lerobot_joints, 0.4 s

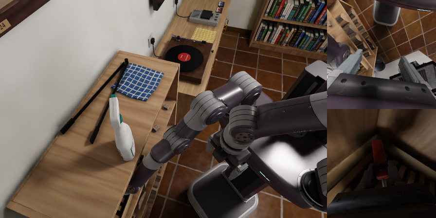R joints 1 89 33 16 60 -25 110, 710 -277 66, 76 -37 -54, -17 -91 39, 33. L joints -45 9 -4 121 0 54 45, 286 -33 435, 0 0 -100, 0 100 0, 94. Torso joints 857. Camera 553 68 1032, -30 -50 -82, -85 53 -1
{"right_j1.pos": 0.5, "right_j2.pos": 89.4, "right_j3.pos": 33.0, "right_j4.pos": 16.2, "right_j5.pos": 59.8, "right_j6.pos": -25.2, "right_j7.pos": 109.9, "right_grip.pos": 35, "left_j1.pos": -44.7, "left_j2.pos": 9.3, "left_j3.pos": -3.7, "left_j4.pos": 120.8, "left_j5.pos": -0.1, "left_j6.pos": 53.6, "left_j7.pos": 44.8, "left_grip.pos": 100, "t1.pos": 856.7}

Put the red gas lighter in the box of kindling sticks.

{"right_j1.pos": 0.6, "right_j2.pos": 90.7, "right_j3.pos": 32.1, "right_j4.pos": 15.7, "right_j5.pos": 59.8, "right_j6.pos": -25.2, "right_j7.pos": 109.9, "right_grip.pos": 26, "left_j1.pos": -44.7, "left_j2.pos": 9.3, "left_j3.pos": -3.7, "left_j4.pos": 120.8, "left_j5.pos": -0.1, "left_j6.pos": 53.6, "left_j7.pos": 44.8, "left_grip.pos": 100, "t1.pos": 856.8}
